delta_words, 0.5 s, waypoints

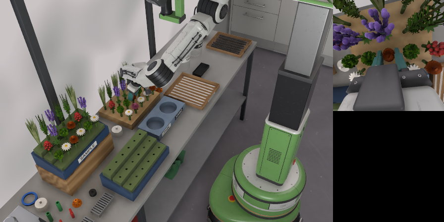R -252 1345 1500, -29 94 17, 51 0 86, 34. Base. Camera 2192, -3 70 71, 100 5 0

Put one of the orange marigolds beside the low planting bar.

R right 1 up 60 near 3 close 4 B500500500
